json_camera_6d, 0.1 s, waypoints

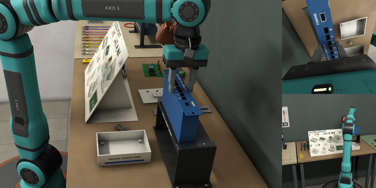R 112 -17 851, -5 86 51, -99 4 -16, 44. Base. Camera 660, 5 -86 -51
{"arm": {"position": [0.112, -0.017, 0.851], "rotation": [0.159, 0.506, -0.847, -0.986, 0.037, -0.163], "gripper": 0.044}, "base": [0.000, 0.000, 0.000]}

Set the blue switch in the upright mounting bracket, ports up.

{"arm": {"position": [0.111, 0.000, 0.861], "rotation": [0.152, 0.506, -0.849, -0.987, 0.032, -0.157], "gripper": 0.034}, "base": [0.000, 0.001, -0.001]}
